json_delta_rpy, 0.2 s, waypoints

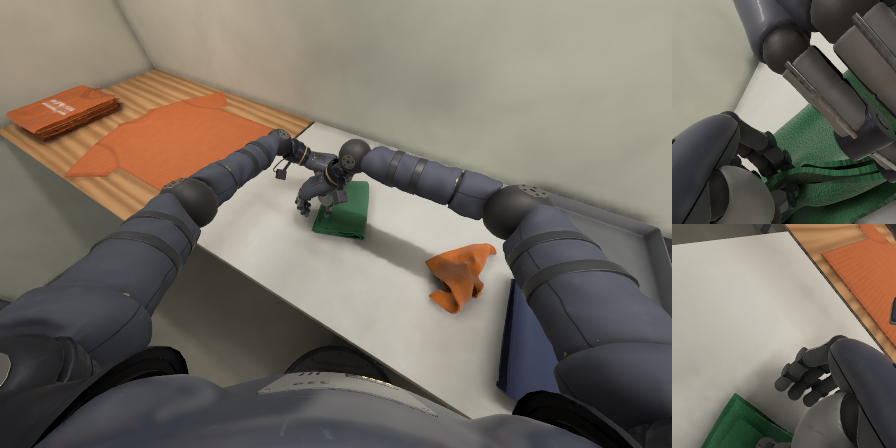R 521 104 54, 0 -4 -100, 7 100 -4, 43, tips 15 18 124, 21 76 125, 4 76 126, -13 77 122, -28 78 110. L 656 61 31, 8 -32 -94, 6 95 -32, 1, tips 17 -45 121, 22 -62 125, 4 -61 125, -13 -57 122, -28 -59 109. Base. Head 6 54. Camera 123 7 563, 58 6 -81, 10 -100 0

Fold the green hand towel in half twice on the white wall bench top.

{"right": {"position": {"x": 0.0, "y": -0.1, "z": 0.0}, "grip": 0.46, "thumb": {"thumb_x": 0.1, "thumb_y": -0.3, "thumb_z": 0.0}, "index": {"index_x": 0.0, "index_y": 0.1, "index_z": 0.0}, "middle": {"middle_x": 0.0, "middle_y": 0.1, "middle_z": 0.0}, "ring": {"ring_x": 0.0, "ring_y": 0.1, "ring_z": 0.0}, "little": {"little_x": 0.1, "little_y": 0.2, "little_z": 0.0}}, "left": {"position": {"x": 0.0, "y": 2.2, "z": 0.6}, "rotation": {"roll": 4.3, "pitch": -0.4, "yaw": 0.0}, "grip": 0.14, "thumb": {"thumb_x": -2.0, "thumb_y": 15.1, "thumb_z": 3.5}, "index": {"index_x": -0.5, "index_y": -2.0, "index_z": 0.5}, "middle": {"middle_x": 0.0, "middle_y": -2.0, "middle_z": 0.5}, "ring": {"ring_x": 0.0, "ring_y": -6.7, "ring_z": 0.0}, "little": {"little_x": 0.0, "little_y": -6.7, "little_z": 0.0}}}
